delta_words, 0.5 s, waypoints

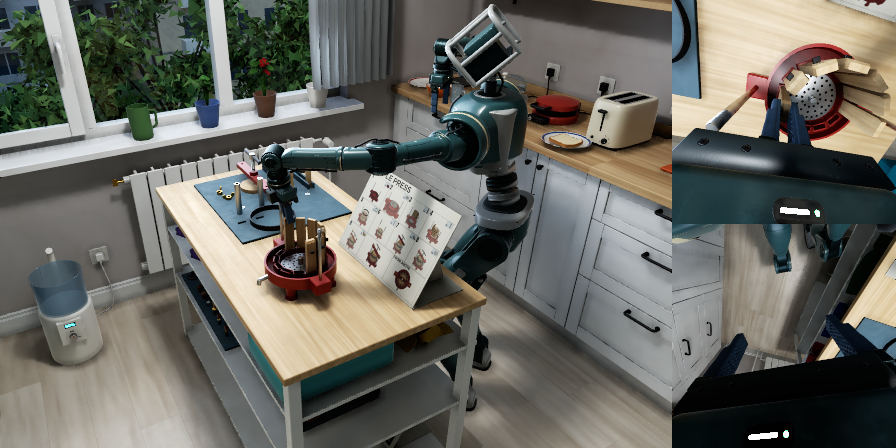R 384 640 2041, 1 100 0, -49 0 -87, 110. L -150 816 1489, 14 99 9, 50 0 -87, 11. Base. Camera 1000, 0 49 87, 100 1 0

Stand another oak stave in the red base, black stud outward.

L down 8 tipaway 0 close 11 B500500500
